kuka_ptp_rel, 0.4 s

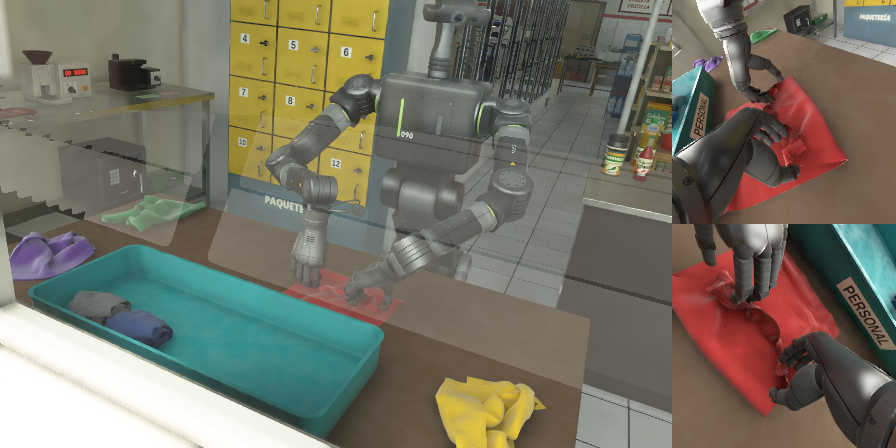R joints 51 21 -58 85 46 -92 38, 464 -90 830, -46 -10 -88, 86 18 -47, 42, tips 15 18 124, 21 76 126, 4 75 125, -13 75 122, -28 77 109. L joints 69 17 -84 45 118 -76 -74, 502 76 829, -26 0 -96, 10 99 -3, 47, tips 15 -15 125, 21 -78 125, 4 -78 125, -13 -78 122, -28 -80 109. Torso joints 331. Base. Camera 1541 459 1463, -84 -40 -38, -46 88 9

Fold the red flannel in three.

R: PTP_REL {A1 0.34, A2 -0.12, A3 0.13, A4 -0.35, A5 0.16, A6 -0.13, A7 -0.25}
R: GRIP(42.7)
L: PTP_REL {A1 0.88, A2 2.51, A3 -2.21, A4 4.00, A5 1.24, A6 3.08, A7 -0.10}
L: GRIP(47.8)
